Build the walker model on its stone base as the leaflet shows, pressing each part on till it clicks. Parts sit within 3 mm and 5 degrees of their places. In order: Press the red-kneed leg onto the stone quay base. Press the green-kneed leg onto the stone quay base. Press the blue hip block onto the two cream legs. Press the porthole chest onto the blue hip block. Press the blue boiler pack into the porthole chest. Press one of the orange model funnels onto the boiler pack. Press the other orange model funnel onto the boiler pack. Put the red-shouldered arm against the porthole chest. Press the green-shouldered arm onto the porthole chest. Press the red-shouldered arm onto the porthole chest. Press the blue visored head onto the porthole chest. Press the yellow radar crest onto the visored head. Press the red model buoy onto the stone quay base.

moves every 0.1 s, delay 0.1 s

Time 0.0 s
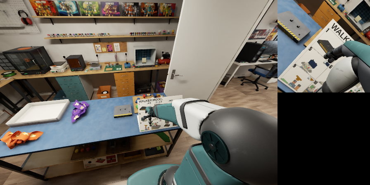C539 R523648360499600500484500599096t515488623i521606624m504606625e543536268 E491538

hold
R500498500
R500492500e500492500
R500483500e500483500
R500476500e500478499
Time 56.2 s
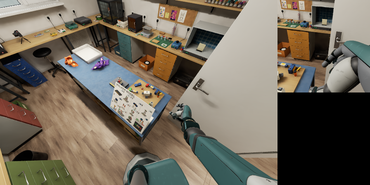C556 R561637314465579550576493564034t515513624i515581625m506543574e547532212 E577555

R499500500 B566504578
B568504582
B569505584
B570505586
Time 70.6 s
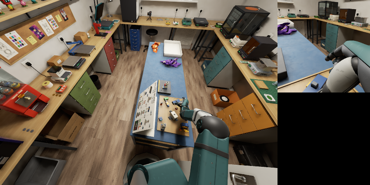C556 R604702367477572565586484548067t515491623i515603624m506543574e576596274 E577555

R502521504509509515500
R500525506506506510500
R499523507504502505500
R499518507
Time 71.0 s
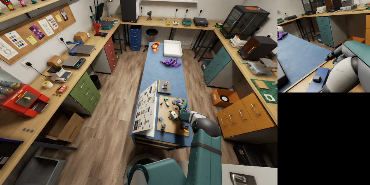C556 R605710369472557577594499535067t515491623i515603624m506543574e576607276 E577555

R499510504
R500503501
hold
hold
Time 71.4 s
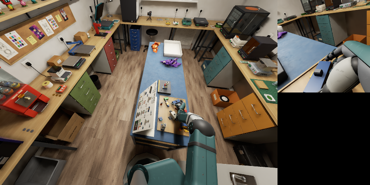C556 R604715371471556578594500534067t515491623i515603624m506543574e576613276 E577555

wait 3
R500500500
Rt500509501i500492501
hold
Ri500493501
Rt500506500i500495500
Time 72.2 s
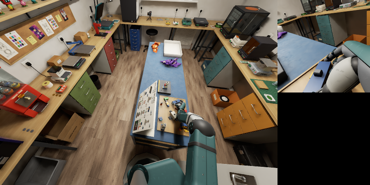C556 R604715371472556578594500534056t515498624i515596625m506543574e576613276 E577555

Rt500506500i500496500
Rt500502500i501500500
Rt500503501i500498501m500500498
Rm500500497
Rt501505500i500495500
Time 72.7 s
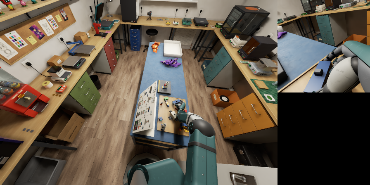C556 R604715371472556578594500534054t515501624i515595626m506543574e576613276 E577555

Ri500495500m500500497
hold
hold
hold
R500499501494498498500
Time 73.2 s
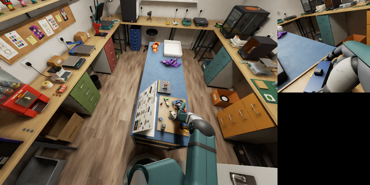C556 R604715371472556578594500534053t515501624i515595625m506543570e576613276 E577555

R500498502488495495500
R500496502484492493500
R500497503482490492500
R500497504481488490500
